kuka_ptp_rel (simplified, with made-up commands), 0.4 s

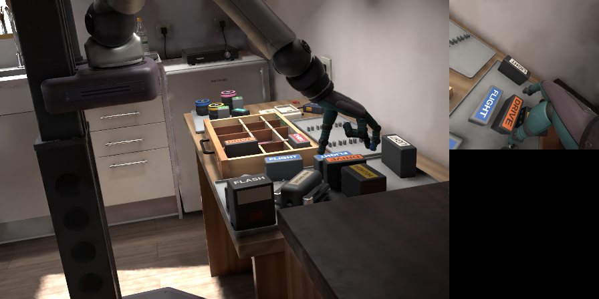R joints 67 61 36 99 65 -6 -113, 517 -292 859, 0 -1 -100, 99 -17 0, 94, tips 15 -9 124, 24 99 126, 7 103 125, -10 40 66, -21 39 60. Torso joints 750. Base. Camera 68 -1181 1195, 19 93 -31, 97 -23 -10

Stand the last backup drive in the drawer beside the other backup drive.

PTP_REL {A1 1.68, A2 2.33, A3 2.63, A4 0.02, A5 -1.85, A6 -2.41, A7 -0.42}
GRIP(94.8)
